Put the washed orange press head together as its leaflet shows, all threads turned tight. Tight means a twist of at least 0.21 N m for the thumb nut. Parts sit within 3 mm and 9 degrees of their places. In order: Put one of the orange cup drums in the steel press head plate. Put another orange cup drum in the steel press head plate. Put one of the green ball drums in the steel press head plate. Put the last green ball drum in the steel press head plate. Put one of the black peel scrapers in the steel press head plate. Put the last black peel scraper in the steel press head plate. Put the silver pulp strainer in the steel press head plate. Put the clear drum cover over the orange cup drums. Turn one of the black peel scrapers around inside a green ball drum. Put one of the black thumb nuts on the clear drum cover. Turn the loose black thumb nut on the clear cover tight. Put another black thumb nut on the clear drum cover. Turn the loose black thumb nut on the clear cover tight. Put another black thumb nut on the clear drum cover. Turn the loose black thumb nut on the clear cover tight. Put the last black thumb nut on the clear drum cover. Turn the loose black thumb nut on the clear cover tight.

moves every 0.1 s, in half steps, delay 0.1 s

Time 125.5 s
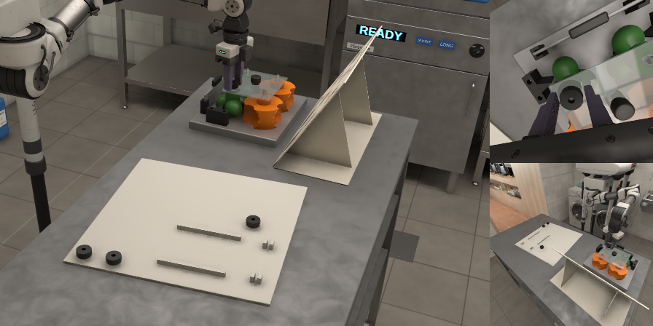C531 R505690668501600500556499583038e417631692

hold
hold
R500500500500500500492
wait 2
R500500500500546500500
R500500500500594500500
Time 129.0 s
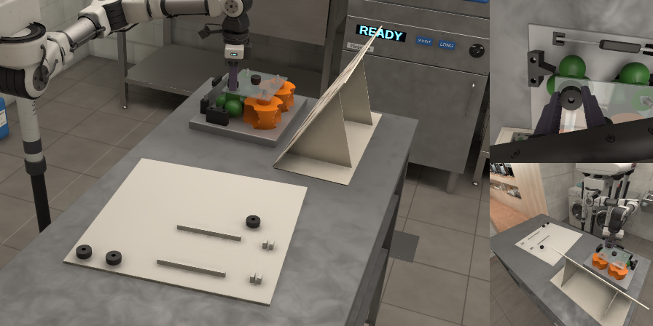C531 R505691668501600500511500599028e420652696

hold
R501498497500500500500
hold
R500502500500492500500
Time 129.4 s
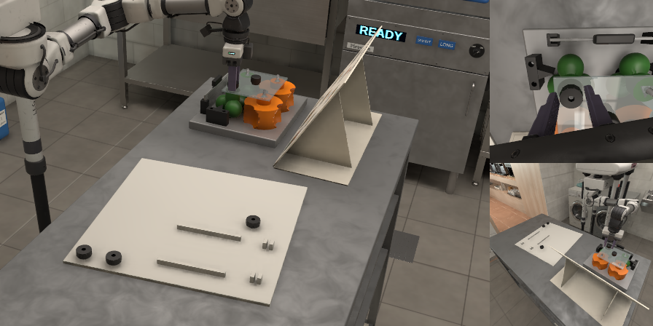C531 R505690668501600500517500599037e421652696

R498500501500454500500
R498500501500412500500e491464499
R500500500500388500500
R501500502500382500500e492464496
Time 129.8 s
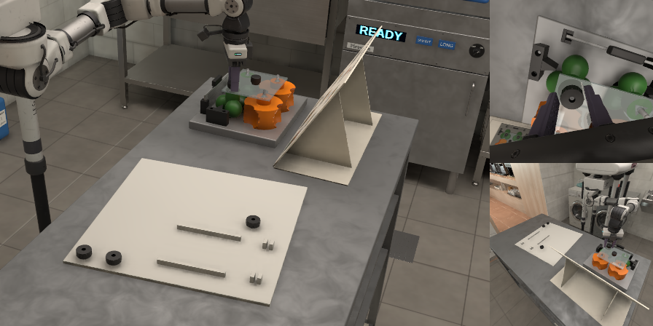C531 R505690668501600500477500597037e420650696

R500500500500382500500
R500498500500382500500
R500500500499382498500
R501500502499382498500
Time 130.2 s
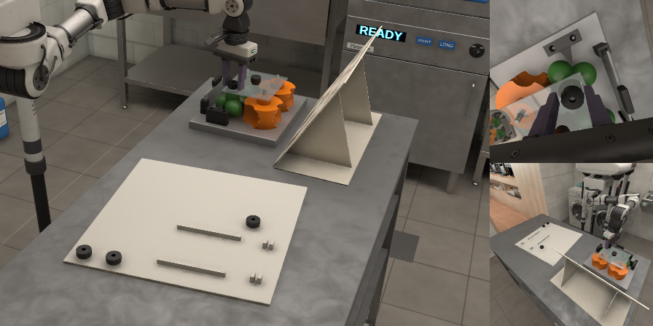C531 R505690668501600500412500548037e419644695

R498500501500382500500
R498500501500382500500
R500500500500382500500e497494499
R500500500500390500500
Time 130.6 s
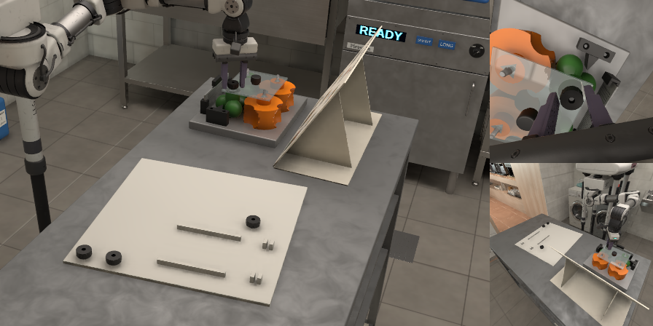C531 R505691668501600500406501467037e418640695

R500500500500428500500
hold
R500500500
R500500500499500498486
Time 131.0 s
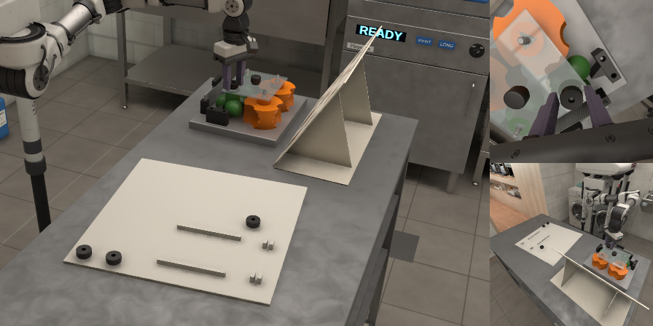C531 R505690668501600500428501431037e418639694

hold
R500500500500500500500
hold
hold
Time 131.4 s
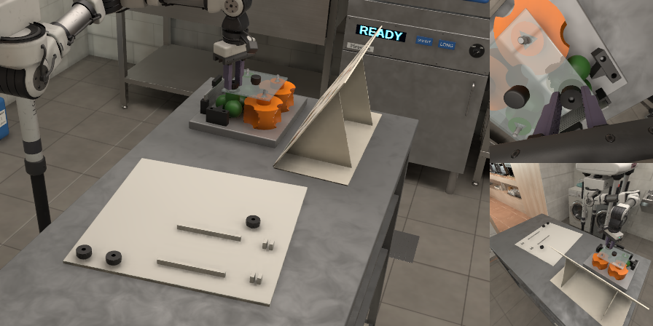C531 R505690668501600500428501431028e418639695

hold
hold
R502500499500500500494
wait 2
R502500499500542500500
R502500499500582500500
R502500499500604500500
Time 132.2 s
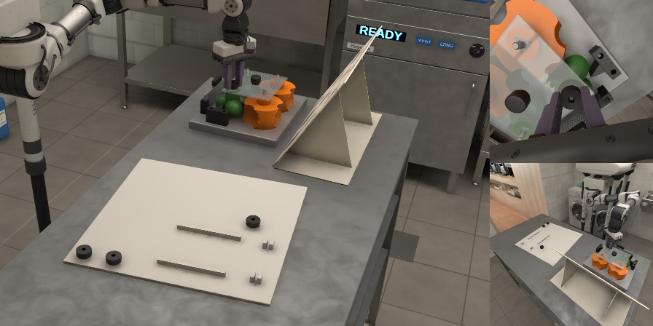C531 R505690668501600500417501445027e418640695

R502500499500606500500
R502500499501606502500
R502500499501604502500
R502500499500604500500
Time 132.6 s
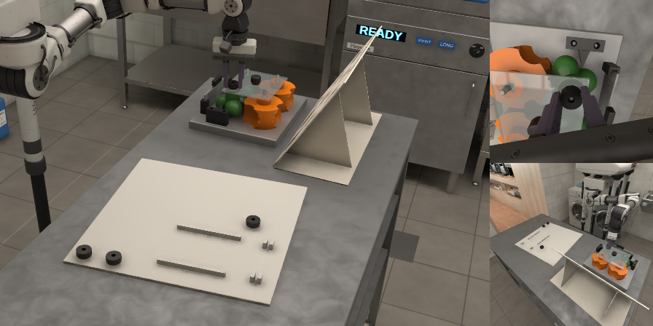C531 R505690668501600500401501515027e418643695

R502500499500606500500
R502500499501606502500
R502500499500606500500
R502500499500608500500
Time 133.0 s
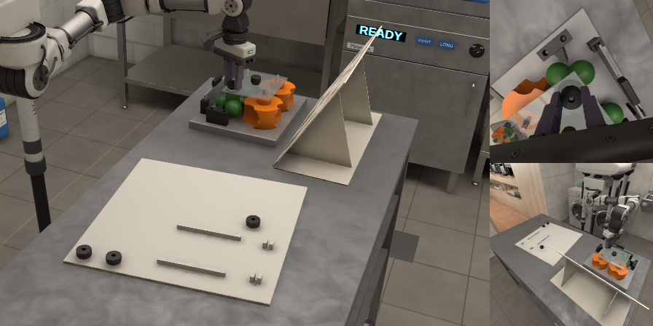C531 R505690668501600500436501577027e419647696

R502500499502602499500
R502500499502568499500
R501500497500530500500
hold
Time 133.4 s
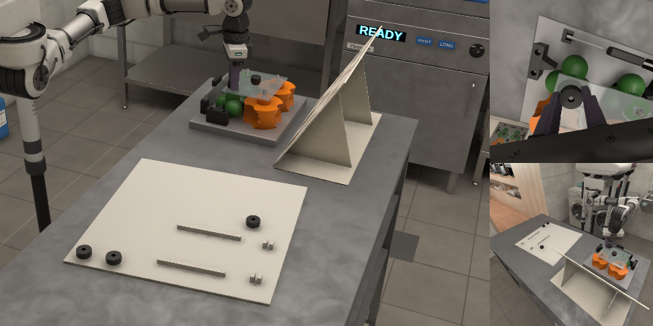C531 R505690668501600500486500599029e420649696

R499500498500504500492
R499500498500504500513
hold
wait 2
R500500500
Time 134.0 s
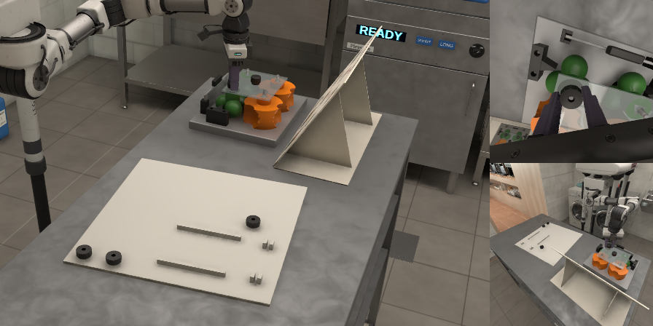C531 R505690668501600500487500599037e420649696

hold
R500496500
R501480496500496500500
R502462487500490500500
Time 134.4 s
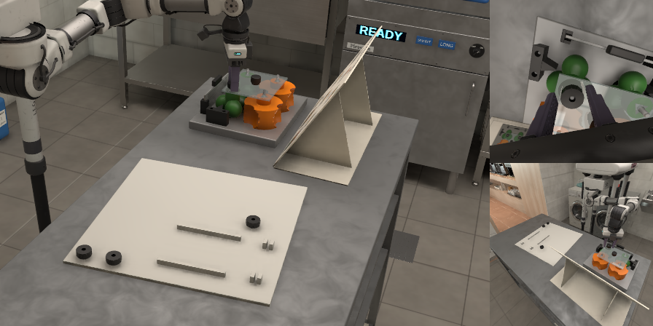C531 R505690668501600500488500599042e420649696

R505466460500472500500
R507482430500452500500
R509498406500434500500
R508504393500426500500
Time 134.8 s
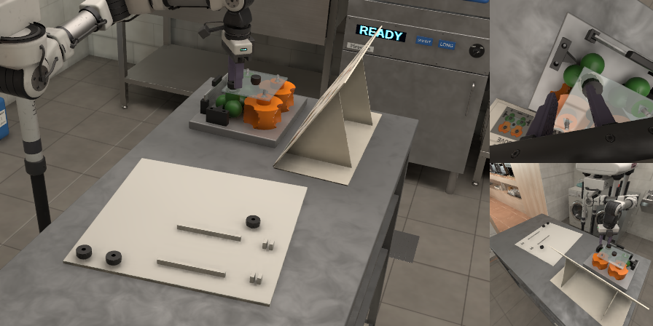C531 R506684658501600500464500593042e423645694

R509508388500422500500
R511510388500420500500
R511510388500420500500
R511510388500420500500
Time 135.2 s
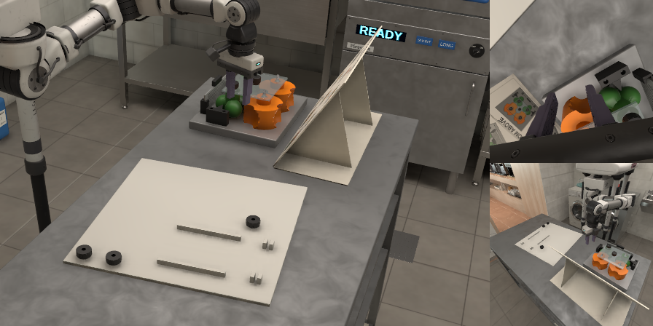C531 R509686635501600501420500560042e432641686

R510512386497420499500
R511512388499420498500
R509512388500420500500
R509510388500420500500
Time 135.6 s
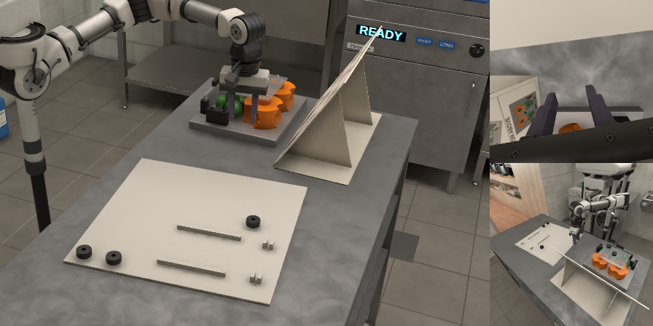C531 R511688612500600501400500508042e443637675

R511510388499422498500
R511510388499422498503
R511512388499420498500
R511512388500420500500
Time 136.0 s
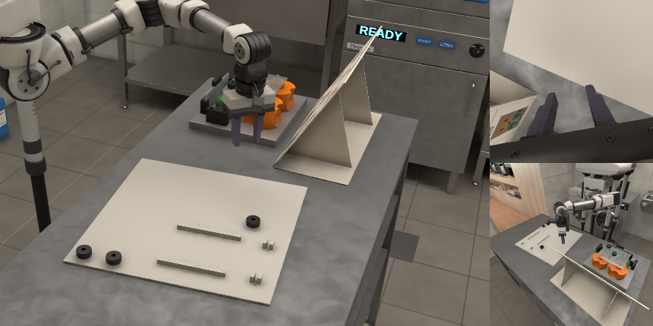C531 R513691588500600500411500454042e453634660

R511512388500420500500
R511512388499422498500e540520411
R509518388501422497500e536526411
R508528393501426497500
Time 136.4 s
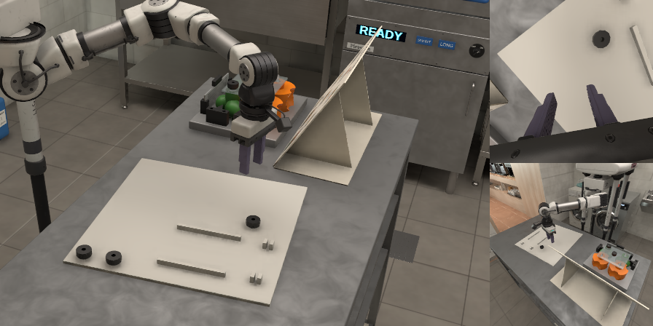C531 R515693565500600500449500414045e462634642

R509540407501436497500
R506548428499448498500
R505550456500466500500
R503544478500482500500
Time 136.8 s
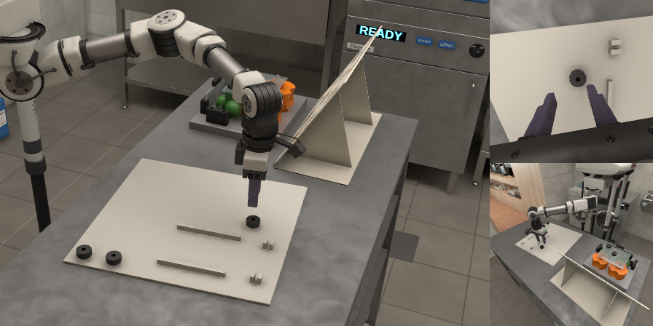C531 R516701547500600501490500401045e467639625

R499528492
hold
hold
hold
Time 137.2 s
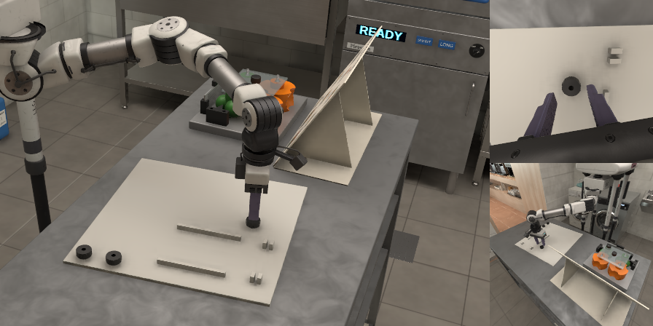C531 R516706546499600501495501400045e468642622

R502518499497500499500
R502536499
R500546500
R500540500
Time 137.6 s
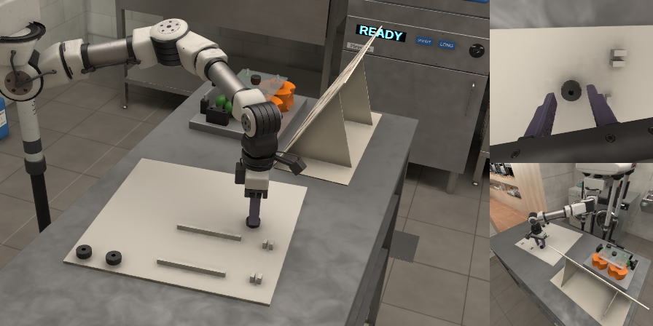C531 R516711546500600500495500400045e468644622

R500524500
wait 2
R500500500500500500460
R500500500500500500460
R500500500500500500460
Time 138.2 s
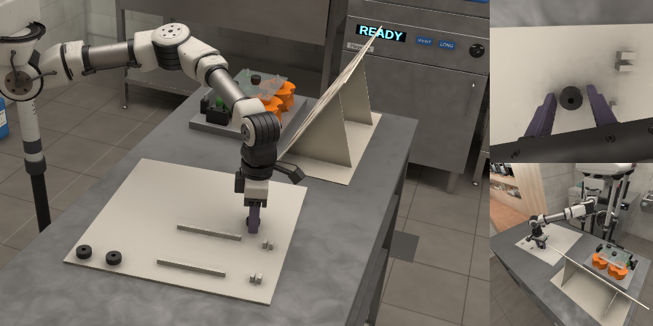C531 R516715546500600500495500400045e469646622

R500500500500500500460
R500500500500500500471
hold
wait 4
R501482508500494500500
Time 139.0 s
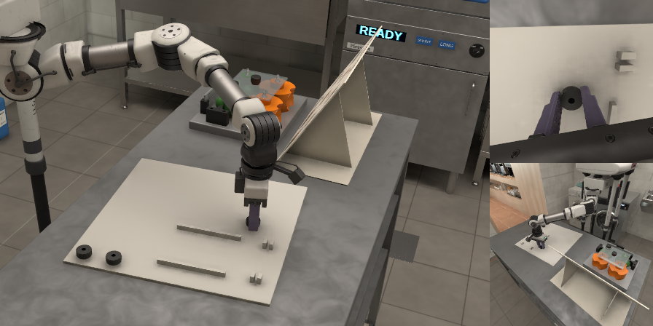C531 R517715546500600500495500400028e469646622

R501462521500486500500
R504454547499470498500
R505460575500452500500
R507466595500438500500
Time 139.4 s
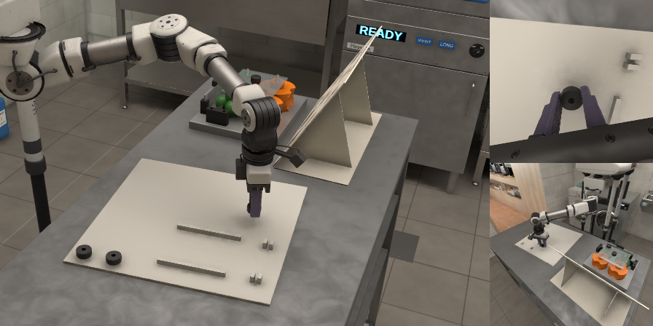C531 R517708552501600499510499400028e467642626

R508468605500430500500
R510470611500428500500
R510472611501426502500e468482577
R508474612501426502500e468494577
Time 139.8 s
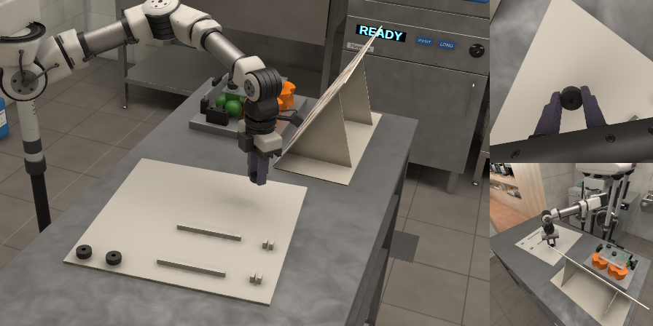C531 R519702574501600499556499417028e462635642

R508474612500426500500e467496573
R508474612500426500500e466504572
R509472609500426500500e463500564
R510474611501426502500e463494556
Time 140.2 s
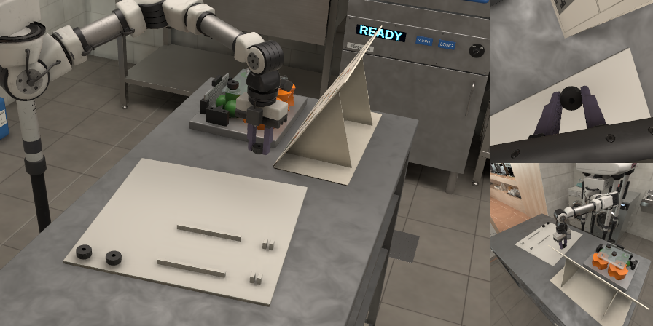C531 R520696597501600499590499457028e455634658

R510474611500428500500e464500553
R508474612500428500500e463504551
R508474612500426500500e464496543
R508472612501426502500
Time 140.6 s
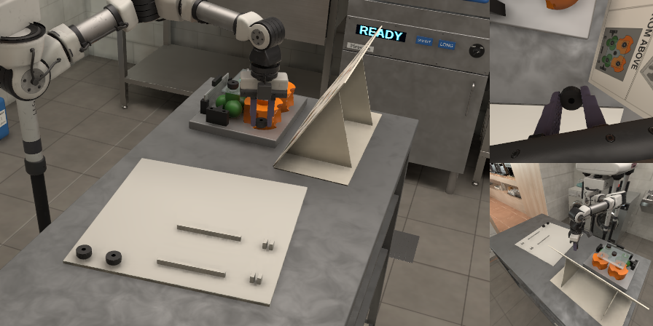C531 R522691620501600499600499508028e447634670

R510472611500426500500
R510474611502426499500
R509478609502428499500
R507484597500436500500
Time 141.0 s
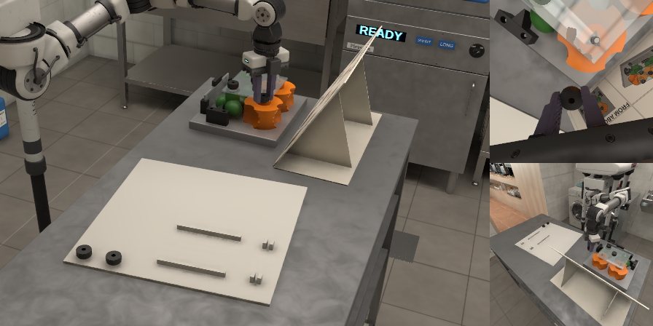C531 R524685643501600500582499557028e440631676

R507490585500444500500
R505500562500460500500
R503508539500474500500
R500510519500488500500
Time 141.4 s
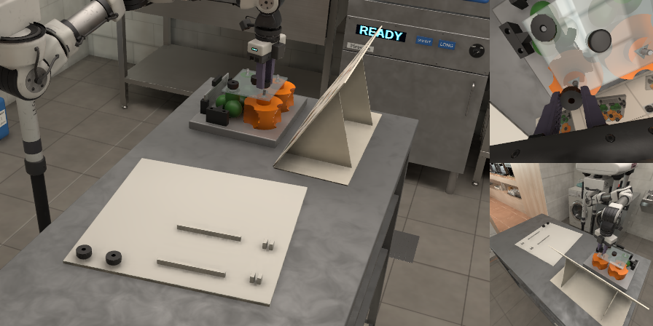C531 R526684658502600499557500582028e436630678

hold
hold
hold
hold
R501506497503500501500
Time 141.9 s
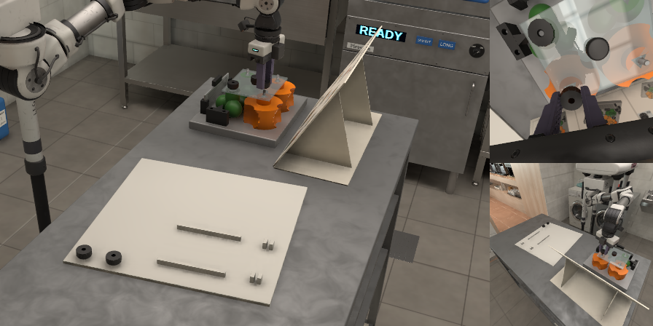C531 R526685660502600499554500584028e436630679

R503512497
R503516497
R502516499
R500516500
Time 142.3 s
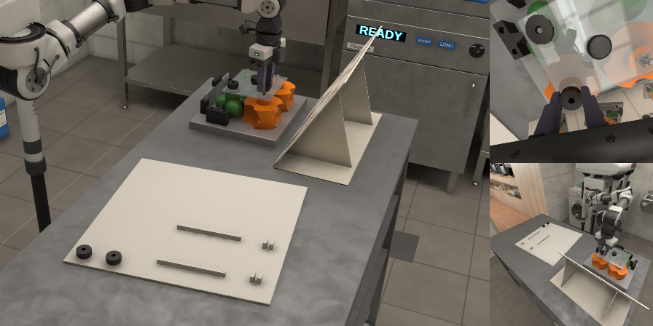C531 R526687659501600500554499584028e437631679

R500516500
hold
R500504500
hold
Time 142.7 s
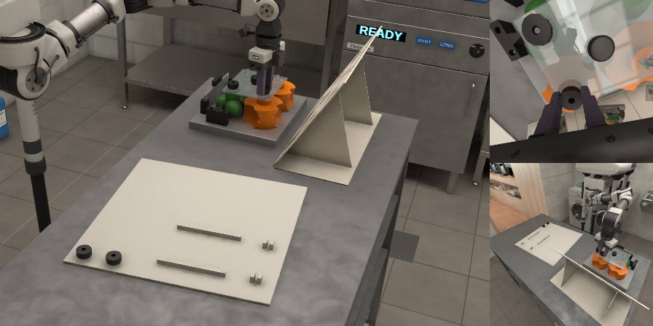C531 R526689660501600500554499584028e437632679

hold
R500504500500546500500
R500504500500592500500
R500502500500616500500
R499502498501618502500
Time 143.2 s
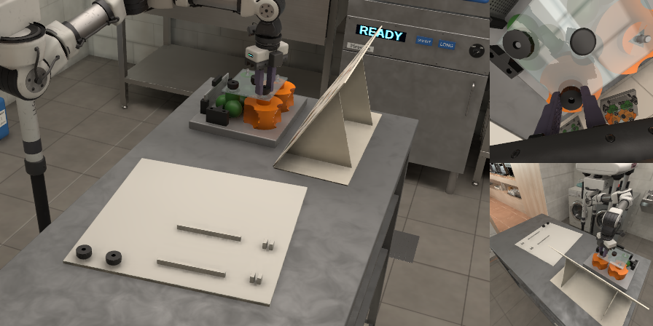C531 R526689660501600500583499556028e437633680

R499502498501618502500
R499502498500618500500
R499502498500620500500
R499502498501620502500
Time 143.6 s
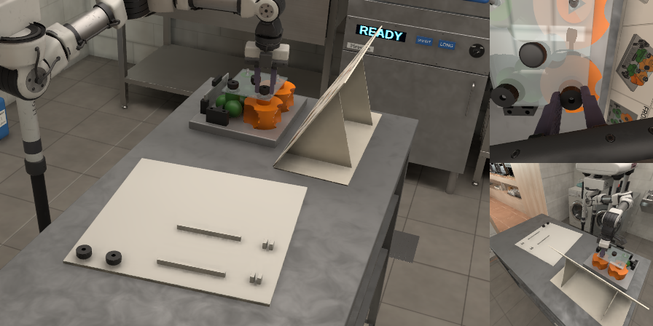C531 R526689660501600501597499477028e437637681

R499502498501618502500
R499502498501618502500
R499502498501618502500
R497502499501618502500
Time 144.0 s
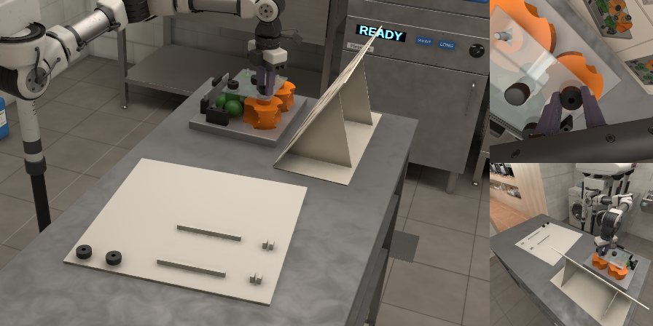C531 R526690660502600501548500412028e437640682

R497502499501618504500
R497502499501618504500
R497502499501618502500
R498502501503618501500
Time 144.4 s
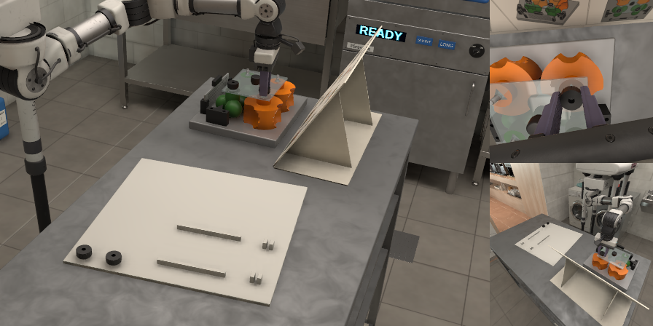C531 R526690660502600500467501405028e438642682

R498500501503618501500
R500500500503618501500
R500500500503618501500
R500500500503618501500
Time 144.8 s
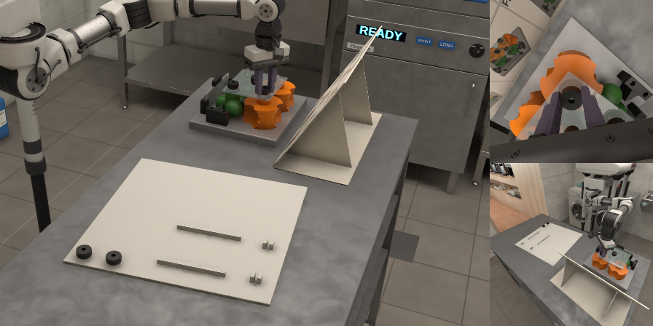C531 R526690660501600500408501461028e438645683

R500500500501616502500
R500500500501616502500
R500500500501618502500
R500500500501618502500
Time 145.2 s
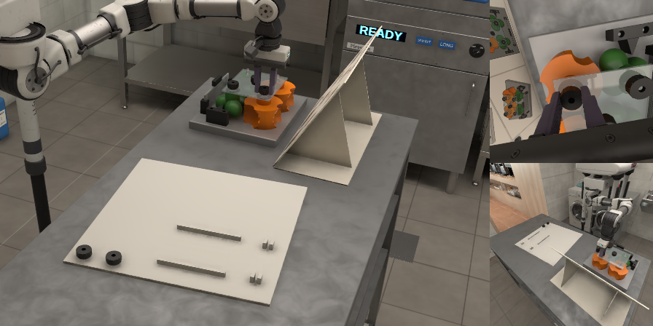C531 R526690660501600501409501541028e439646683

R500500500501618502500
R500500500501618502500
R500500500501616502500
R502500499503610501510
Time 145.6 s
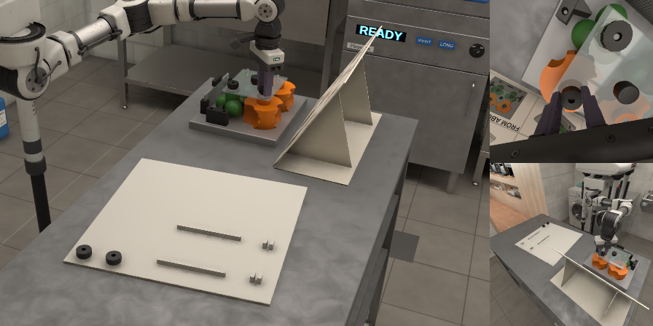C531 R526690660502600500469500595028e439648683

R502500499503572501500
hold
hold
hold
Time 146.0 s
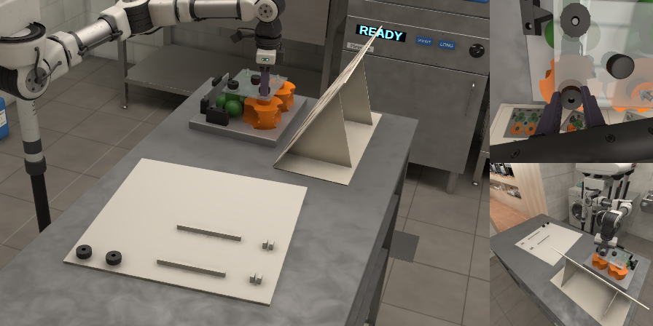C531 R526690660502600500511499599034e439649683

hold
R498500501500492500500
R498500501500454500500
R500500500500412500500
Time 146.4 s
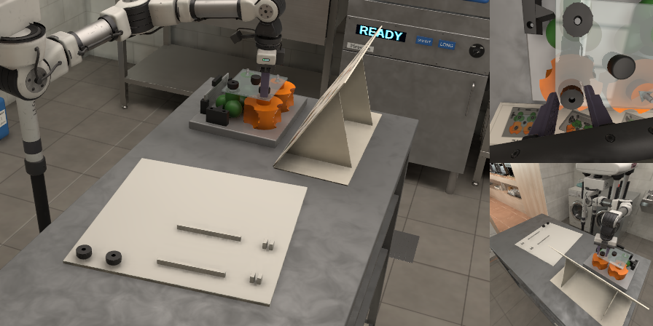C531 R526690660501600501506499600038e439649683

R502500499499388498500
R500500500499382498500
R499500503499382498500e499502503
R500500500500382500500
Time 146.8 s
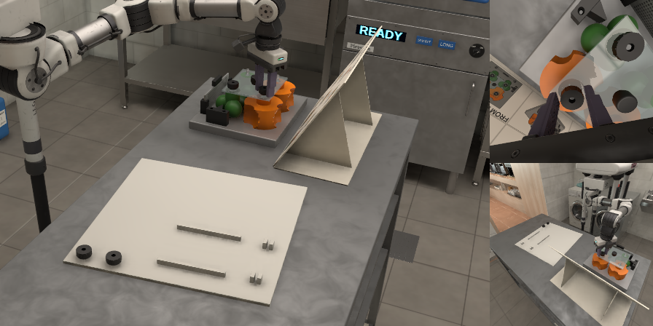C531 R526690660501600501434500575038e439647683

R500500500500382500500
R500500500499382498500
R498500501499382498500
R500500500499382498500
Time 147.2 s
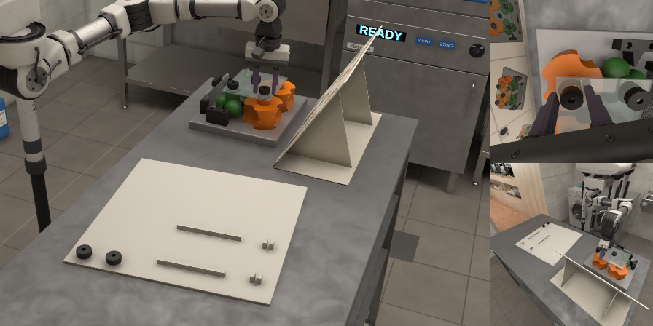C531 R526690660501600501400501501038e439647683

R500500500499382498500
R500500500499382498500
R500500500499382498500
R500500500500382500500
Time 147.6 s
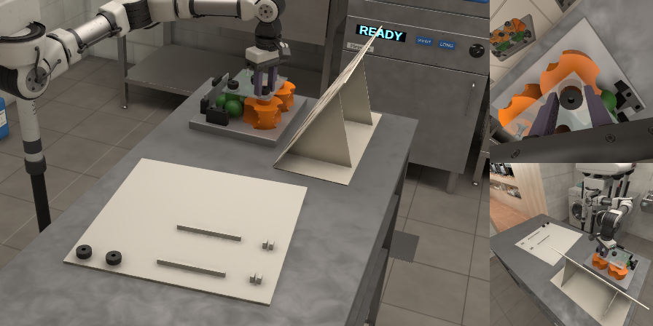C531 R526690660501600501432501427038e438645683

R500500500500382500500
R500500500499382498500
R500500500499382498500
R500500500499382498500
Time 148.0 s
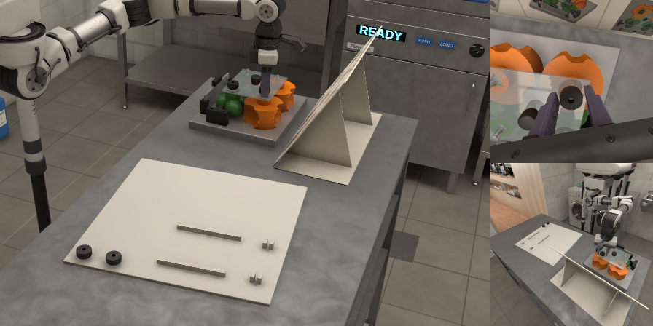C531 R526690660501600501509500400038e438643682

R500500500500382500500
R500500500500382500500
R500500500499382498500
R500500500501382497500
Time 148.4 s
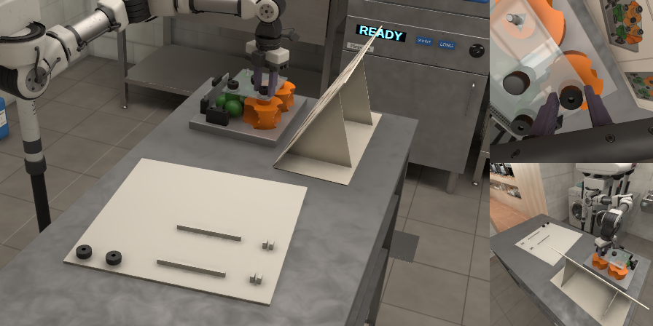C531 R526690660501600500580500440038e438640682

R500500500500382500500
R500500500500382500500
R500500500499382498500
R498500501499384498500
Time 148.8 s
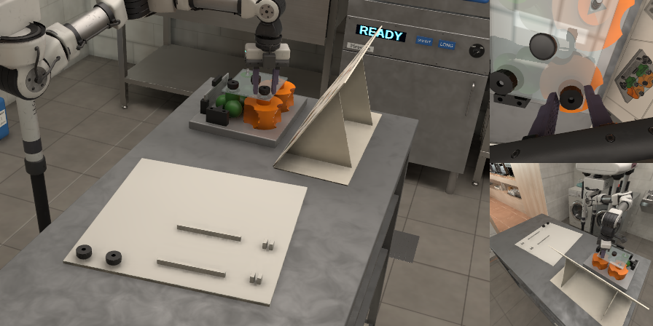C531 R526690660501600501598499519038e437637681

R500500500499384498500
R500500500500390500500
R499500498500428500500
R500498500500470500500
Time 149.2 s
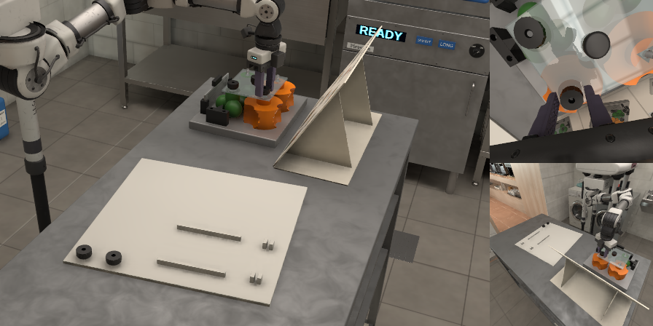C531 R526690660501600501556499583038e437633680

hold
R500500500500500500486
hold
hold
hold
